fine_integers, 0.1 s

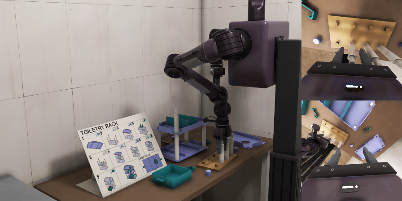R 345 -201 356, 0 0 -100, 61 -79 0, 72. L 222 -34 82, 0 0 -100, 4 -100 0, 50. Base. Camera -526 1471 685, 61 -77 -20, -79 -62 -3
34513,-20086,35644,-29727,-10093,-10,7173,22241,-3442,8245,-31402,-624,32,4971,0,0,0

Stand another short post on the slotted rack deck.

34504,-20112,35634,-29731,-10095,-17,7173,22234,-3521,8295,-31399,-627,33,971,-4,-1,1
